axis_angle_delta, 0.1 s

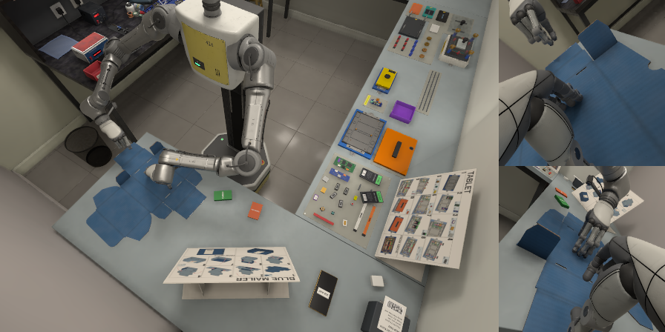R 536 -236 65, 5 21 -98, 21 95 22, 26, tips 15 21 122, 17 80 124, 7 47 81, -11 43 71. L 565 7 16, 2 -3 -100, 5 100 -3, 104, tips 9 11 132, 25 -112 135, 7 -113 135, -11 -113 131. Base. Camera 754 657 1092, -40 -28 -87, -57 82 0

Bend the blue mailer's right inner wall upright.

right position: 2.2 -2.7 -1.9; rotation: -0.94 0.19 -0.27 0.3; gripper: 2.6; thumb: 0.0 0.0 0.0; index: -0.1 0.0 0.0; middle: 0.0 0.0 0.0; ring: 0.0 0.0 0.0
left position: -0.1 0.0 -1.9; rotation: 0.74 0.63 0.24 1.5; gripper: 9.3; thumb: 0.1 -0.5 0.1; middle: -0.3 -0.2 0.2
base: 0.0 0.0 0.0
